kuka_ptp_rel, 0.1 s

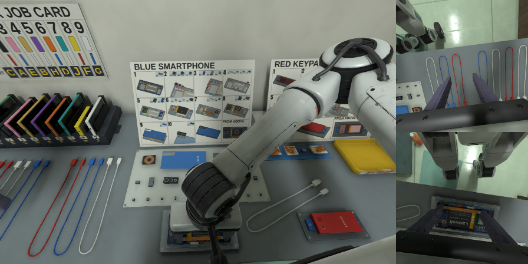R joints 92 21 -114 131 -105 71 -55, 256 -63 25, 0 1 -100, 22 98 1, 103. L joints 118 73 -114 113 98 -89 26, 396 364 166, 0 0 -100, 20 98 0, 60. Torso joints 361. Base. Camera 147 -21 528, 66 -18 -73, -26 -97 0

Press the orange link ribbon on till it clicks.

R: PTP_REL {A1 -0.02, A2 0.06, A3 -0.02, A4 0.05, A5 -0.11, A6 -0.05, A7 0.01}
R: GRIP(118.4)
